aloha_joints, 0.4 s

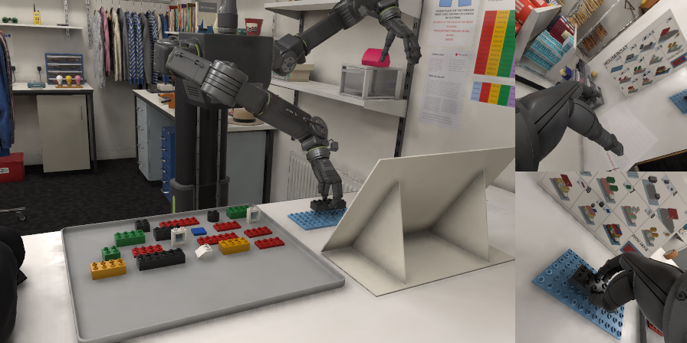R joints 84 5 -116 86 46 -72 110, 537 38 46, 1 0 -100, 98 -20 0, 26, tips 13 20 104, 20 58 105, 5 58 105, -9 36 47, -18 36 43. L joints -17 124 36 108 103 -64 40, 499 300 424, 0 0 -100, -100 0 0, 81, tips 13 10 103, 18 -89 104, 3 -89 105, -11 -90 102, -24 -88 86. Torso joints 889. Base. Camera 1326 -808 471, -76 58 -29, 59 81 5
[-0.294, 2.162, 0.633, 1.882, 1.795, -1.108, 0.690, 1.00, 0.013, 0.010, 0.103, 0.018, -0.089, 0.104, 0.003, -0.089, 0.105, -0.011, -0.090, 0.102, -0.024, -0.088, 0.086, 1.474, 0.090, -2.016, 1.502, 0.806, -1.256, 1.925, 0.32, 0.013, 0.020, 0.104, 0.020, 0.058, 0.105, 0.005, 0.058, 0.105, -0.009, 0.036, 0.047, -0.018, 0.036, 0.043, 0.889, 0.000, 0.000, 0.000]

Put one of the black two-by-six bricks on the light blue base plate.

[-0.294, 2.162, 0.633, 1.883, 1.795, -1.108, 0.691, 1.00, 0.013, 0.010, 0.103, 0.018, -0.089, 0.104, 0.003, -0.089, 0.105, -0.011, -0.090, 0.102, -0.024, -0.088, 0.086, 1.474, 0.114, -2.026, 1.536, 0.796, -1.251, 1.923, 0.13, 0.017, 0.049, 0.093, 0.019, 0.044, 0.101, 0.004, 0.045, 0.100, -0.009, 0.036, 0.047, -0.018, 0.036, 0.043, 0.889, 0.000, 0.000, 0.000]
